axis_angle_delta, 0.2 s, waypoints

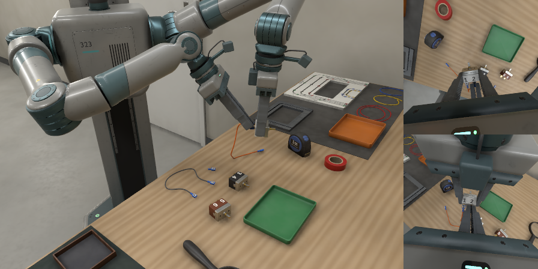R 506 348 175, 24 56 -79, 91 -41 0, 3. L 513 384 162, -3 -6 -100, 91 -41 0, 44. Camera 1242 54 608, -84 19 -51, 25 97 -4

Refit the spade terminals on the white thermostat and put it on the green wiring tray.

right position: 0.1 -0.1 -0.1; rotation: -1.00 -0.08 -0.06 0.6; gripper: 0.0
left position: 0.0 0.1 0.0; rotation: -0.36 0.88 -0.30 0.1; gripper: 3.4
